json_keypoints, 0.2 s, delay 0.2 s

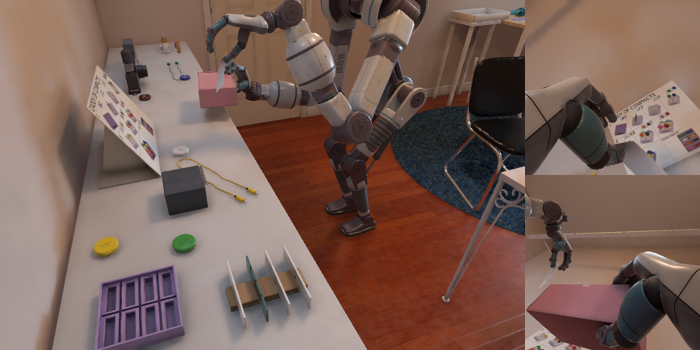R 678 -99 923, 77 64 2, -3 1 100, 68, tips 22 15 153, 30 103 155, 6 104 155. L 772 266 1152, 64 3 -77, -77 -3 -64, 43, tips 21 -26 153, 30 -90 154, 6 -90 154. Base. Camera 973 1411 1448, -23 -79 -56, -96 30 -2
{"right": {"points": [585.7, -175.4, 921.2, 679.4, -99.3, 879.3, 676.9, -98.6, 967.1], "thumb": [22.3, 15.1, 153.1], "index": [29.7, 103.0, 154.6], "middle": [6.3, 103.6, 154.5]}, "left": {"points": [695.4, 262.0, 1244.6, 748.0, 264.7, 1132.2, 796.5, 266.6, 1172.7], "thumb": [21.4, -26.1, 153.1], "index": [29.6, -89.7, 154.4], "middle": [5.9, -89.7, 154.1]}, "base": [0.0, 0.0, 0.000]}

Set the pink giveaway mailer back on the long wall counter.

{"right": {"points": [586.4, -128.0, 884.2, 685.1, -58.2, 850.5, 682.6, -57.9, 923.7], "thumb": [24.5, 45.1, 148.1], "index": [28.9, 85.0, 152.6], "middle": [6.7, 91.9, 152.5]}, "left": {"points": [695.2, 262.3, 1244.8, 747.8, 264.9, 1132.5, 796.1, 266.8, 1172.9], "thumb": [21.3, -26.0, 153.1], "index": [29.6, -89.2, 154.3], "middle": [6.0, -89.2, 154.1]}, "base": [0.0, -0.1, 0.000]}
